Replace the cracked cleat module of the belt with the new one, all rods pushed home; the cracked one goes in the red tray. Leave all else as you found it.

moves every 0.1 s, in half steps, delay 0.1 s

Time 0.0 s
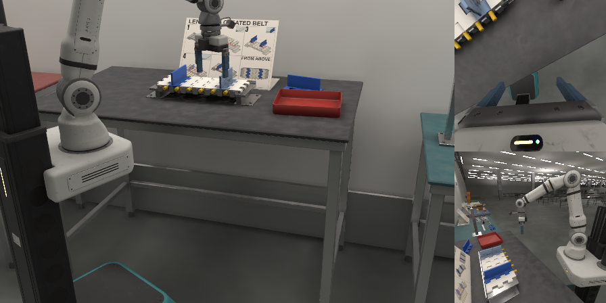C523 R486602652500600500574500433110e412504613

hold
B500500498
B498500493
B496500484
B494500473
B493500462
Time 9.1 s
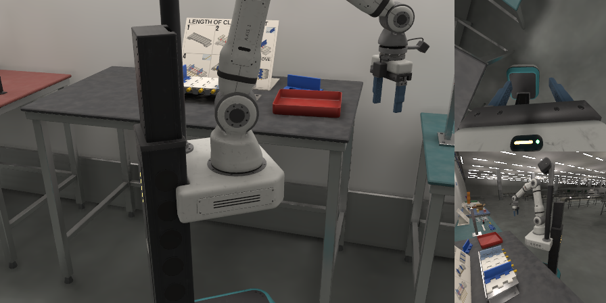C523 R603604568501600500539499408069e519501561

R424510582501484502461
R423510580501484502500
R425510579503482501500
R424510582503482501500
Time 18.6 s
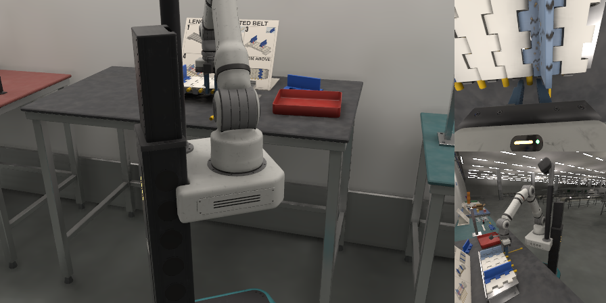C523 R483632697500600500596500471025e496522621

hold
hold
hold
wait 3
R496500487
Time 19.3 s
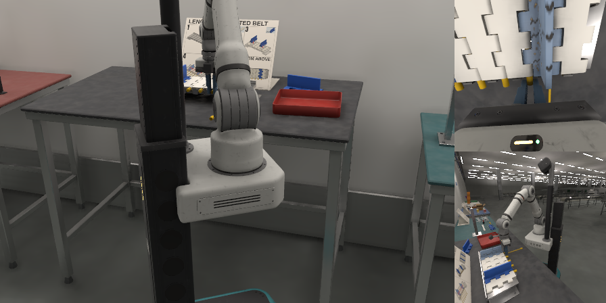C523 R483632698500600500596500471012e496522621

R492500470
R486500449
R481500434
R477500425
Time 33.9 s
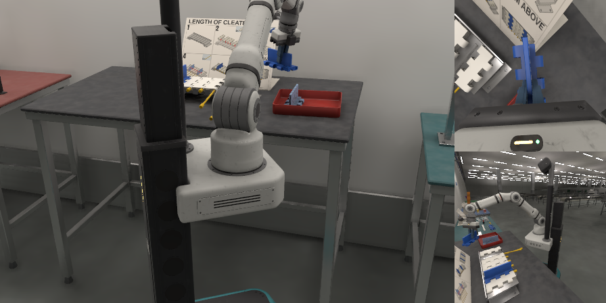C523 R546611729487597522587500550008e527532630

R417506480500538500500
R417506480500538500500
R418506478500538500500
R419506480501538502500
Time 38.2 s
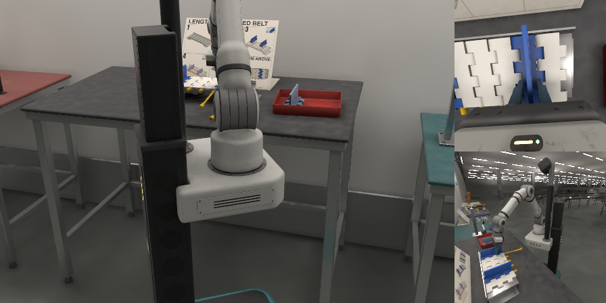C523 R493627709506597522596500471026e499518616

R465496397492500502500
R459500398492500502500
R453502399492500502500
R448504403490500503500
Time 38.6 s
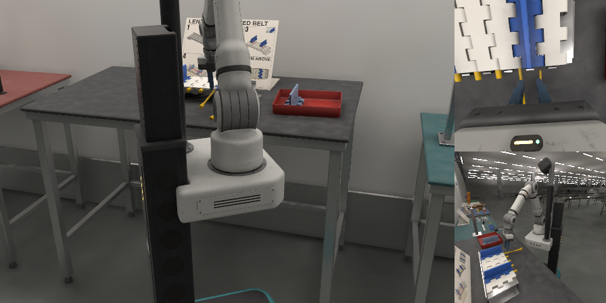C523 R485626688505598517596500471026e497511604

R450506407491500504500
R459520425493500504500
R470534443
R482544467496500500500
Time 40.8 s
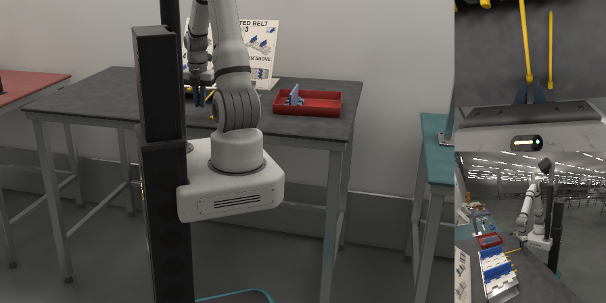C523 R473633666501600502596500471012e493510601

R505490520494500501500
R510496529
R511500537
R516500550
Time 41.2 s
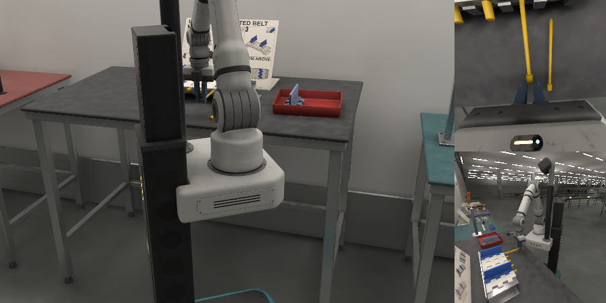C523 R475632672500600499596500471012e494512605

R521500561
R522500567
R522500567
R520500564
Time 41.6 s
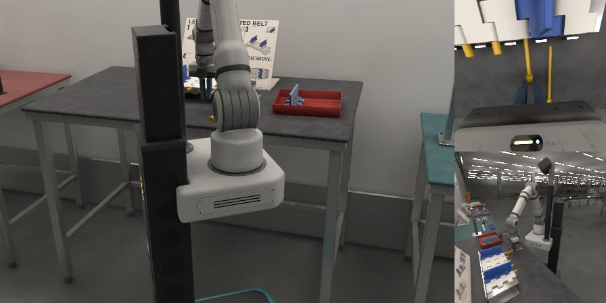C523 R479632685500600499596500471012e495517614

R518500560
R516500550
R511500537
R508500521
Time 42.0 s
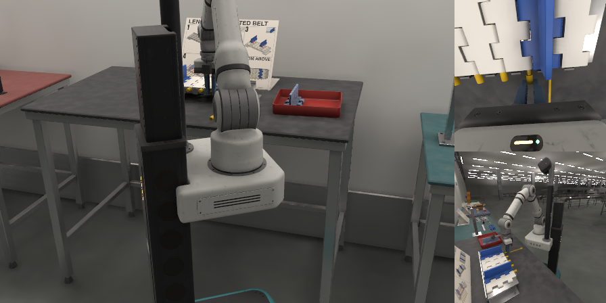C523 R483632696500600499596500471012e496521620

R503500512
hold
R501500502500500500514
hold
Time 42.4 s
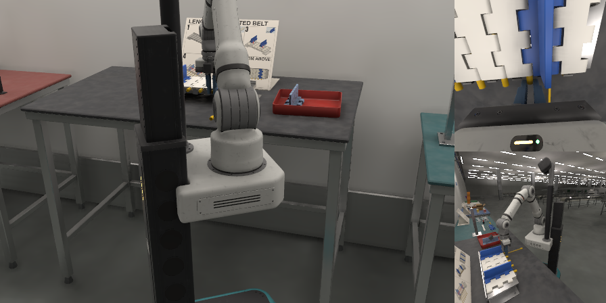C523 R483632697500600499596499471014e496522621

hold
hold
hold
hold
R496498487
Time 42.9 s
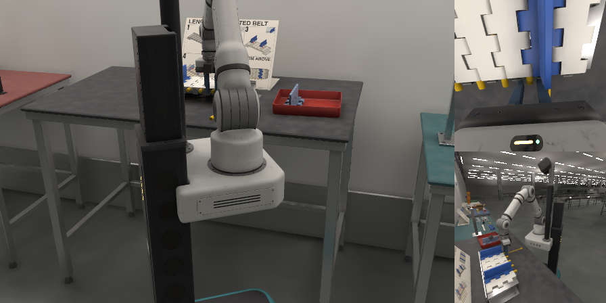C523 R483632698500600499596500471026e496522621

R492498470
R491498444
R492500419498500501500
R498504401
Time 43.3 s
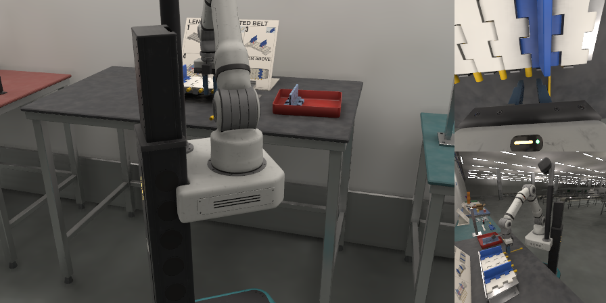C523 R482632689500600499596500471026e496517614

R505508391498502501500
R507512387
R508512394
R508508412498500501500
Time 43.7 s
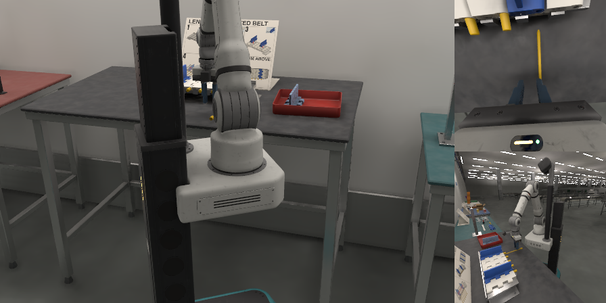C523 R483634666500600499595500470026e497509600

R506506435
R502504463
R501502484
hold
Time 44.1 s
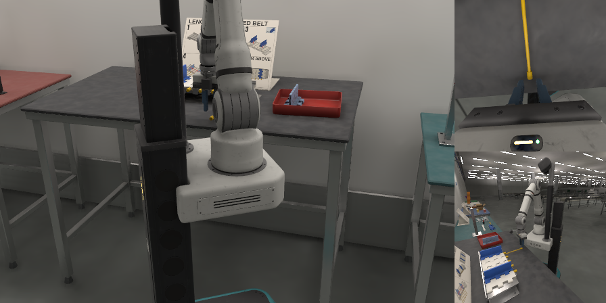C523 R484635654499600498595500470026e498507595

hold
hold
R500512500
R500524500
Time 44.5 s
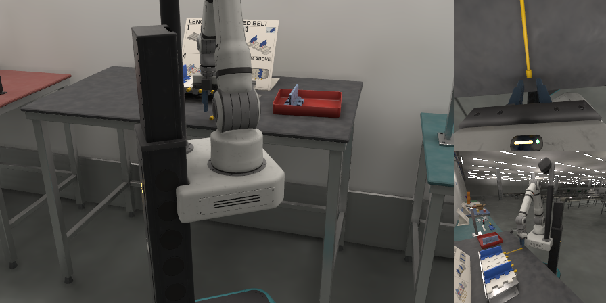C523 R484636654499600498595500470026e498507595

R498536501
R498538501
R500528500
hold
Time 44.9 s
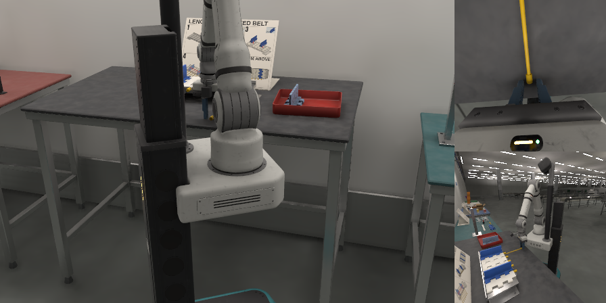C523 R483643654499600498595500470026e497510601

R502502499
R500500500500500500474
hold
hold
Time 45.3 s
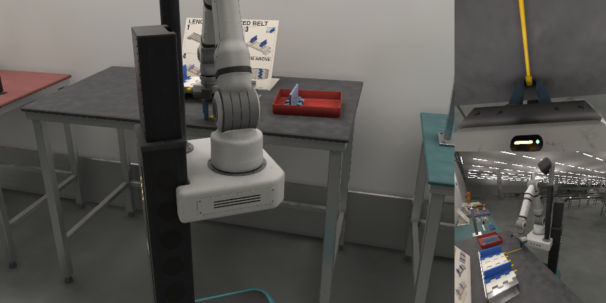C523 R483644654499600498595500470016e497510601

hold
hold
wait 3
R500490500
R499476498502500499500
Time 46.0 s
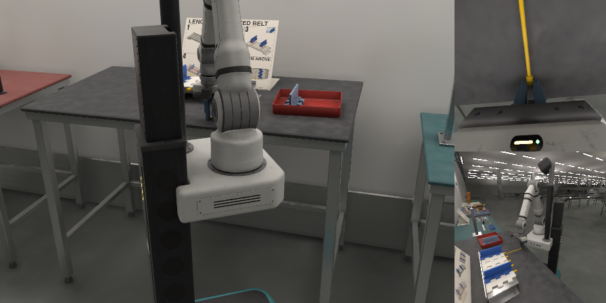C523 R483643654499600498595500470012e497510601

R496458497
R496448497502500499500
R500456504502500499500
R503472510
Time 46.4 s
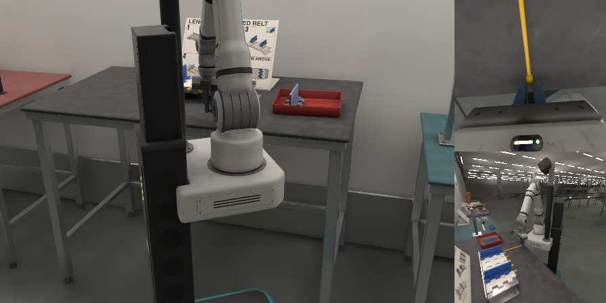C523 R483634654500600500595500470012e498507593

R503488512
R502496508
hold
hold
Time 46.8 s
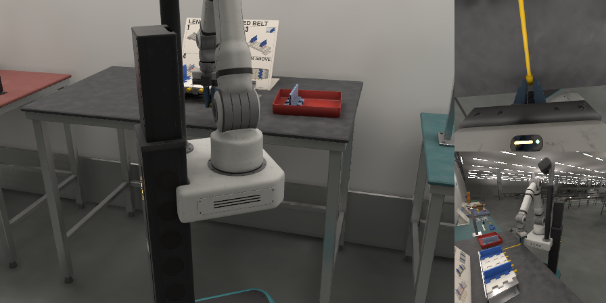C523 R483632656500600499595500470012e498507593

hold
R502500508
R506500517
R507500523
R509500527
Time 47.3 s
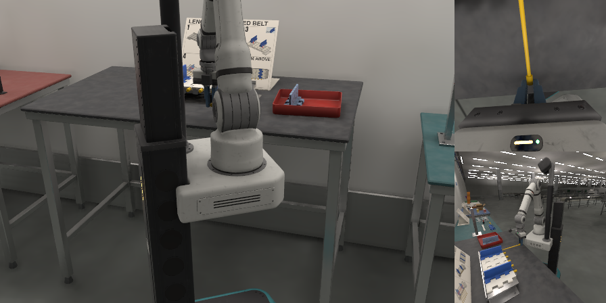C523 R484632659500600500595500470012e498507595

R512500539
R516500550
R519500562
R523500569
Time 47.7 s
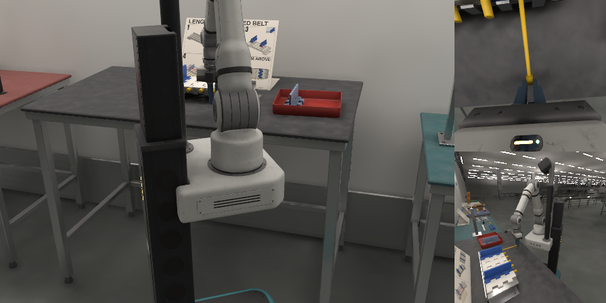C523 R487632669500600499595500470012e499510602

R524500573
R523500574
R523500574
R520500568
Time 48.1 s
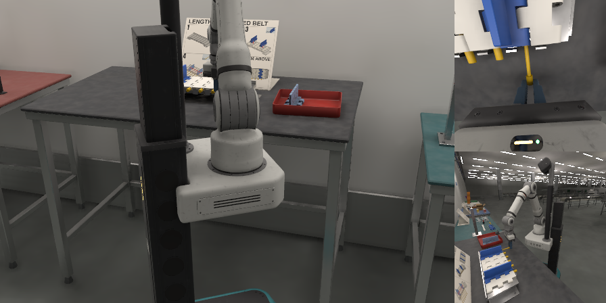C523 R492632685500600499595500470012e500516612

R518500556
R513498540
R507498523
R503500512
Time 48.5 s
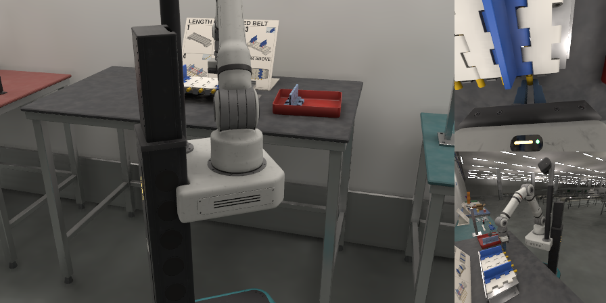C523 R495632694500600499595500470012e502519618

hold
R501498502502500499514
hold
hold
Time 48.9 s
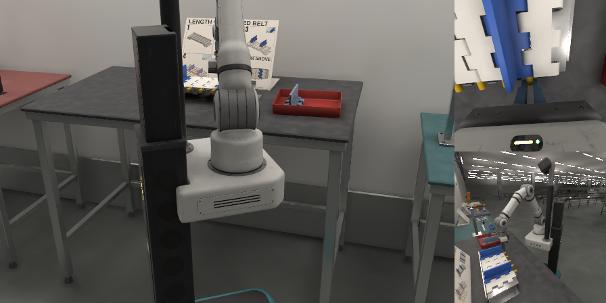C523 R495632694500600500595500470020e501520619

R500500500
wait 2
R498492496
R497482490
R495462480
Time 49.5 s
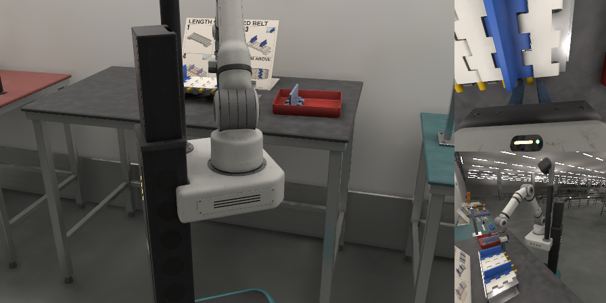C523 R495631694500600500595500470026e501519617

R492446475498500501540
R491430473500500500540
R492424475500498500540
R494434478500498500540
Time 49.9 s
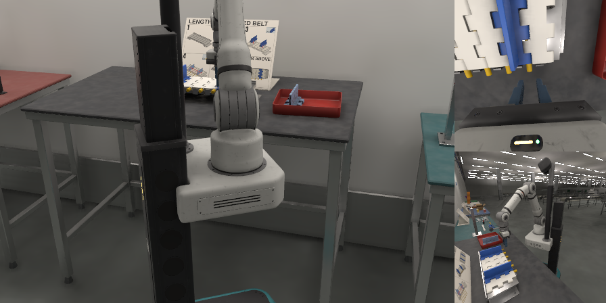C523 R494619689500600500595500470032e501513607

R495452485498500501540
R496472493498500501540
R499488498
R500496500
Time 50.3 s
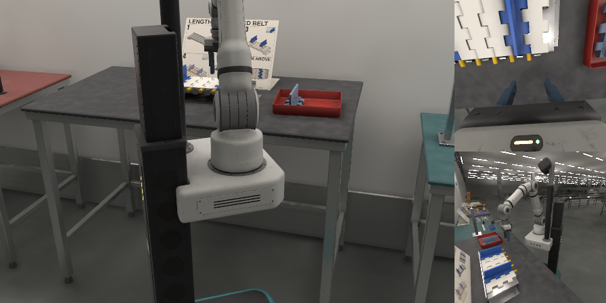C523 R493610686500600500596500471068e502510603

hold
hold
hold
hold
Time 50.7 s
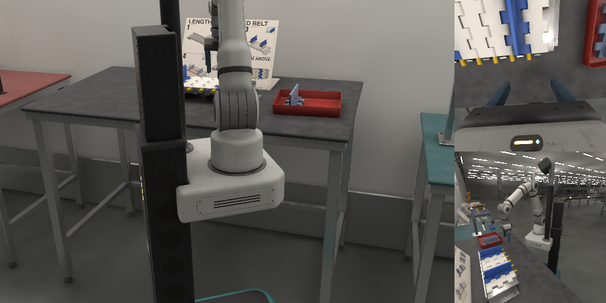C523 R493610686500600500596500471085e502510603

hold
hold
hold
hold
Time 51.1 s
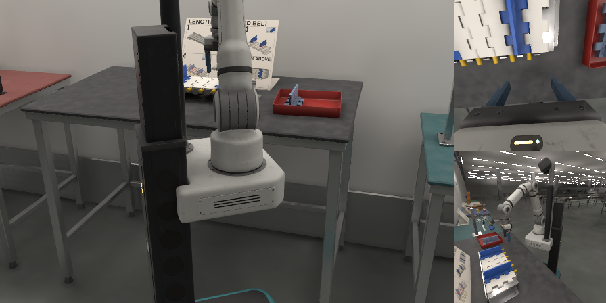C523 R493610686500600500596500471085e502510603

hold
hold
hold
hold
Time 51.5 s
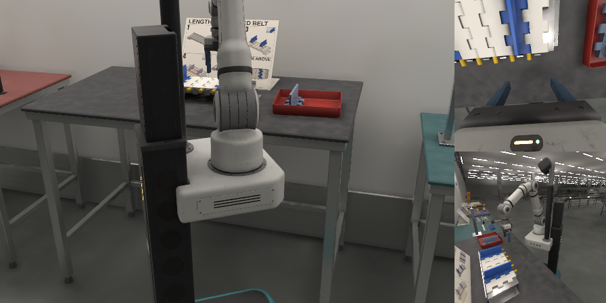C523 R493610686500600500596500471085e502510603

done
